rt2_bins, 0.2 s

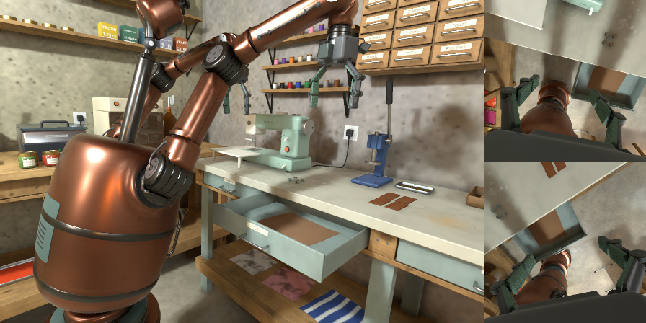R 513 -490 1207, 1 1 -100, -26 -97 -1, 138. L 562 -25 1177, 8 0 -100, -2 -100 -1, 115. Camera -199 -889 1200, 67 72 -20, 74 -68 4

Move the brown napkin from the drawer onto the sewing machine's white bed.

0 105 98 126 127 128 108 0 122 96 111 127 121 126 57
